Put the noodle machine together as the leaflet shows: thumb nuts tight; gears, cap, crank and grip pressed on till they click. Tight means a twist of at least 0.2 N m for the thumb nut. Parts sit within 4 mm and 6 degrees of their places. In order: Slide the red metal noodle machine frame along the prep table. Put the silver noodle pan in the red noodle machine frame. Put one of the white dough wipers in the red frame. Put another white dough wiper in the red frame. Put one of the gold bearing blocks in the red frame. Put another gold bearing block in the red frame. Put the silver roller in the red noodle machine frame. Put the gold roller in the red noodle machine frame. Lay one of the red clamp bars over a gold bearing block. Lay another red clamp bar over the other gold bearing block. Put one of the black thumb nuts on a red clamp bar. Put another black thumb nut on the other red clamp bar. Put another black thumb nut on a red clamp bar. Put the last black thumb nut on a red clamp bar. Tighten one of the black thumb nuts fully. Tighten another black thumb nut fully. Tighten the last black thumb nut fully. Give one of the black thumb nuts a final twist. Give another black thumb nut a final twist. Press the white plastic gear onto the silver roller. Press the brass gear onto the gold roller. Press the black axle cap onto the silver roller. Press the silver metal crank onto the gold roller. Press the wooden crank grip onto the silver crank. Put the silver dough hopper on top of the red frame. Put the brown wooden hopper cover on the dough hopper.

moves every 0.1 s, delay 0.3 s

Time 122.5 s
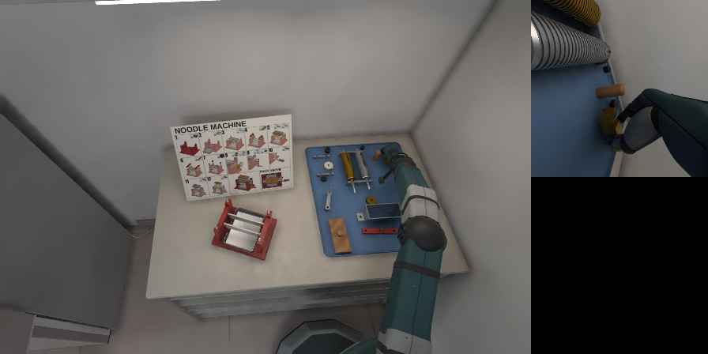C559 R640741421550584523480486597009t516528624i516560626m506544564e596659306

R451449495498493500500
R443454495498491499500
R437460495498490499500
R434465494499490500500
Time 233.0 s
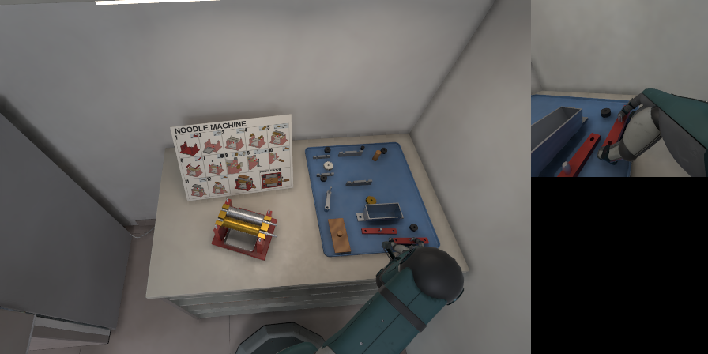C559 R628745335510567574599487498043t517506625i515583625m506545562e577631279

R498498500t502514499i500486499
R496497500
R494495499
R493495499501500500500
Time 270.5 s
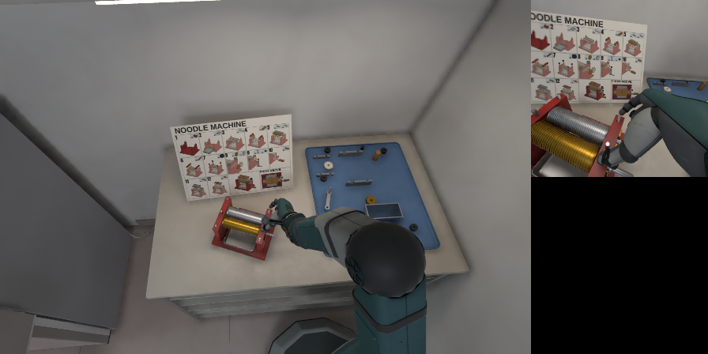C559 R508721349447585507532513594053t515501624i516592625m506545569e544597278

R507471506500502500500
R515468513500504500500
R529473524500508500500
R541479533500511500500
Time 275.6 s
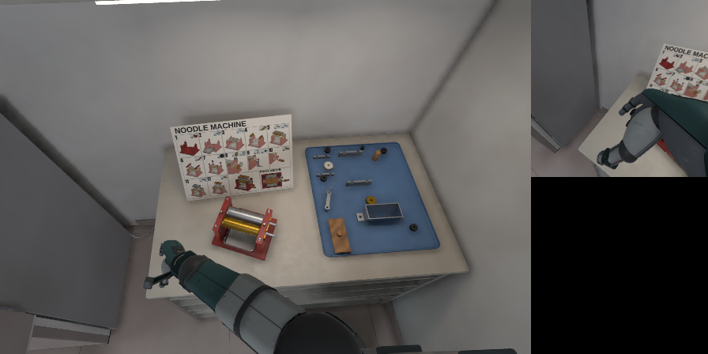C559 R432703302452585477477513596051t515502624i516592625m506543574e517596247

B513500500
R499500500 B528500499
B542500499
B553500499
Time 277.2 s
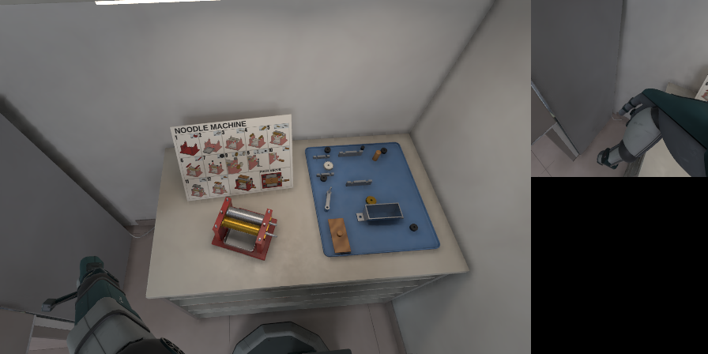C559 R386703296452584476475513596051t515502624i516592625m506543574e472596244

B500500447
B500500440
R500500500500500500500 B500500433
R501500501 B500500427
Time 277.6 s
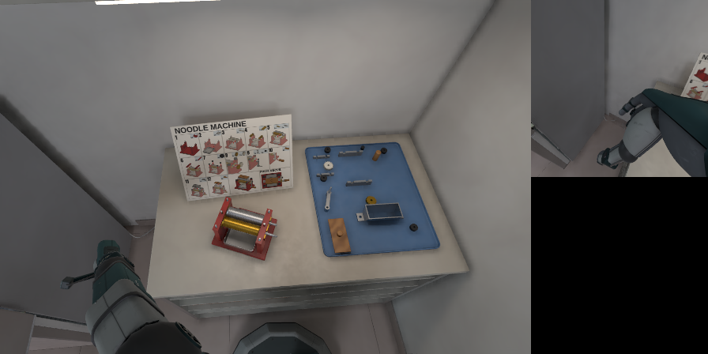C559 R395703311450585482486513598051t515502624i516592625m506543574e476596250

B500500423
B500500420
B500500416
R501500500 B500500415
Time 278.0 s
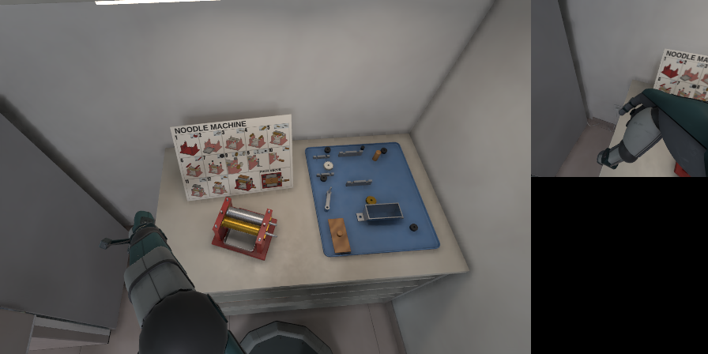C559 R419703338447585493509513599051t515502624i516592625m506543574e484596260

B500500414
B500500416
B500500417
B500500421
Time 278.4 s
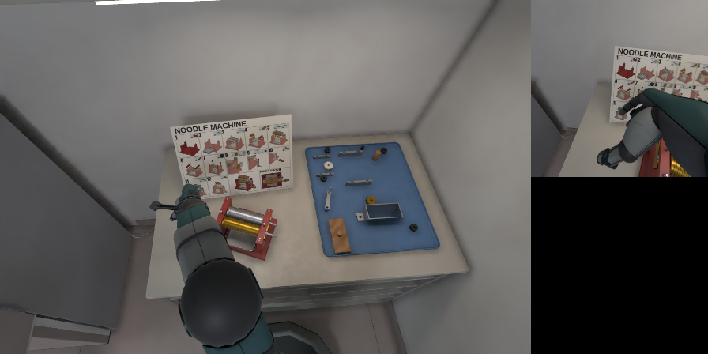C559 R447703357447585505529513595051t515502624i516592625m506543574e495596268

B500500425
B500500430
B500500437
R500500500 B500500444
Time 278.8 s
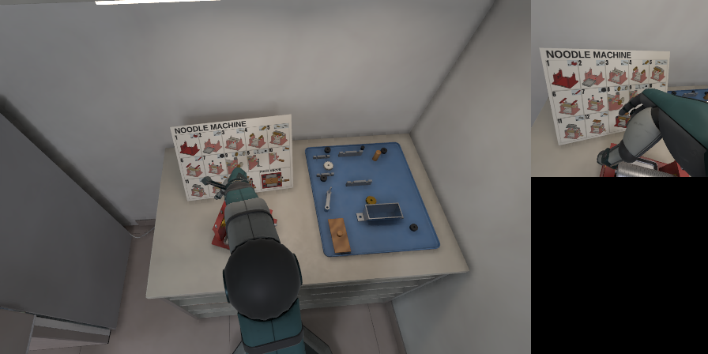C559 R486703373450585519553513584051t515502624i516592625m506543574e508596274

B500500452
B500500460
R499499500 B500500469
B500500478
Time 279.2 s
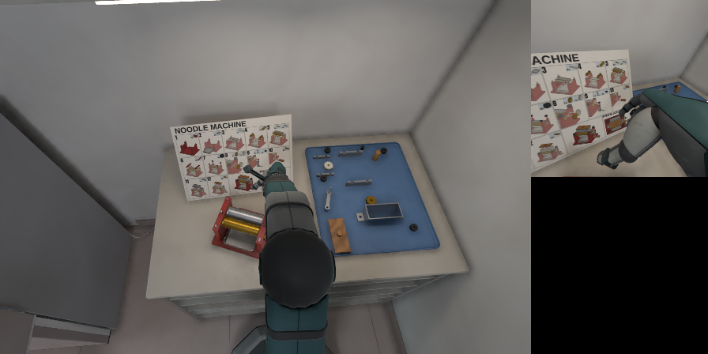C559 R510703376453585526565513575051t515502624i516592625m506543574e517596276

B500500488
R499500500
hold
hold
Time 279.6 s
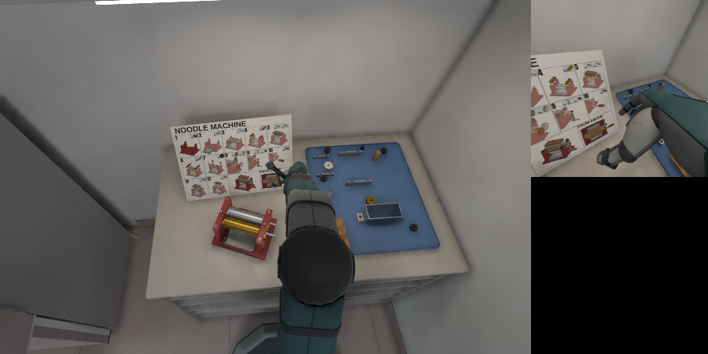C559 R523703377456585530571513569051t515502624i516592625m506543574e521596276

hold
hold
R500504500e500504500
R500512500e500512500
R500520500e500520501
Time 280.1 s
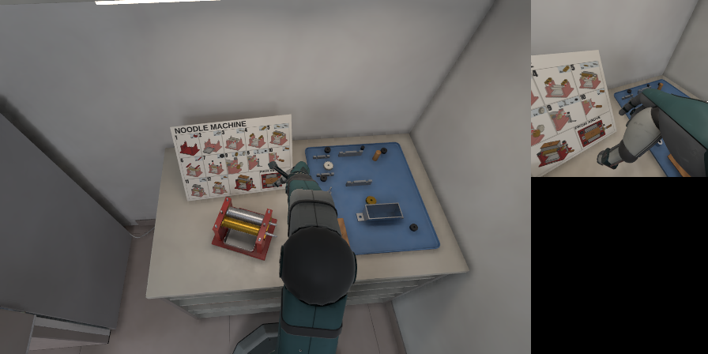C559 R523703377456584530571513569051t515502624i516592625m506543574e521596276

R500526500e500523502
R500527500e500524503
R500524500e500523502
R500520500e500521499
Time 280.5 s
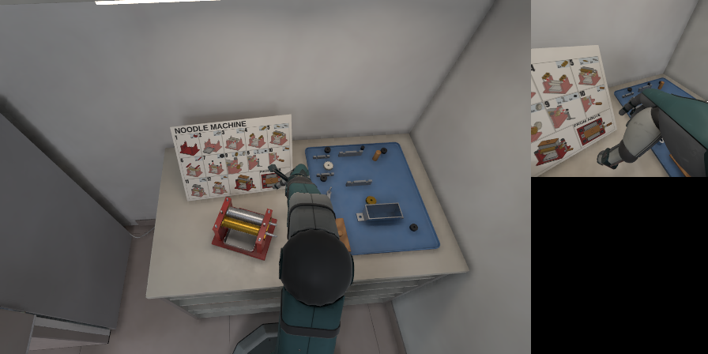C559 R523709377456584530571513569051t515502624i516592625m506543574e521603277

R500520500e500521499
R500521500e500522500
R500519500e500521498
R500512500e500516496
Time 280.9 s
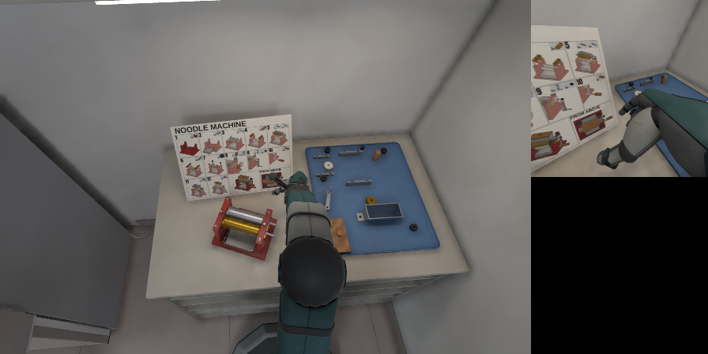C559 R523720377455584530571513569051t515502624i516592625m506543574e521612277

hold
hold
hold
hold
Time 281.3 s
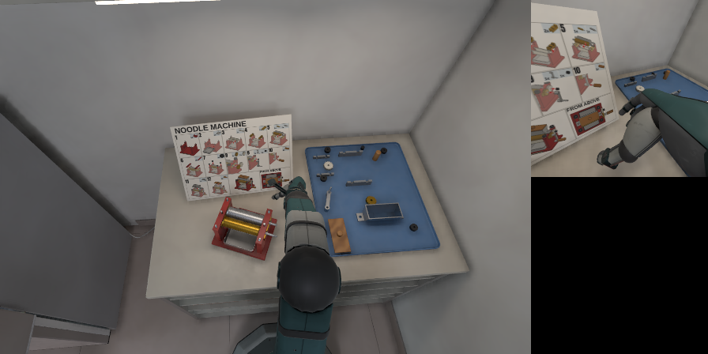C559 R523726377455584530571513569051t515502624i516592625m506543574e521619276

hold
R508500503502502500500t500512500i499488500
R517500507504504501500t500513500i499487500
R526501511505506501500t500513500i500488500
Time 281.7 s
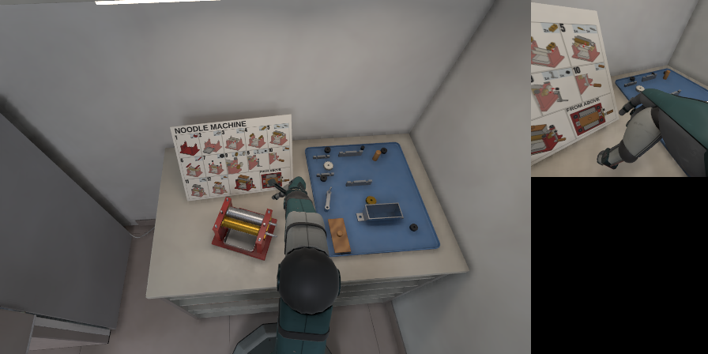C559 R523726377456584530571513569051t515502624i516592625m506543574e521619276

R533501514506508501500t500511500i500489500
R541502517507509501500t500508500i500495500
R549504518507510500500t500502500i500495500
R554507519507510500500t500502500
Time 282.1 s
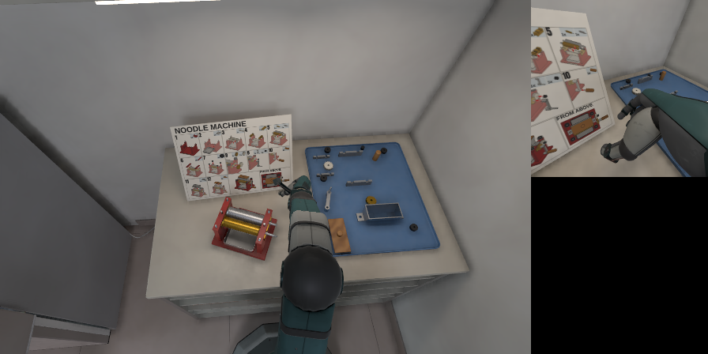C559 R531726381457582537575510565031t515515624i515579625m506543574e524621278

R556509518508511500500t500499500
R552512516508510500500t501505499i501494499m500500499
R545515514507508500500t500502500i500497500m499500500
R534519512506506500500t501506499i501493499m500500499
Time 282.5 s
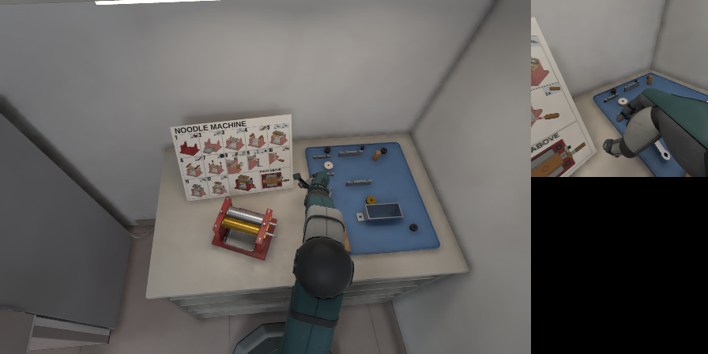C559 R551728389462578551584505555023t515520624i515573625m506543574e532627285

R524521510505504500500t500500501i500502501m500500501
R512520508
R504516506
R500509503501500500500t500499500
